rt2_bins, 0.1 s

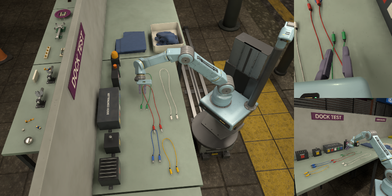R 587 -322 86, 50 60 -63, 77 -64 0, 23. Base. Camera 1163 558 1297, -37 -52 -77, -78 62 -5

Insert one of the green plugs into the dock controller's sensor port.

0 129 129 125 128 128 129 172 128 128 128
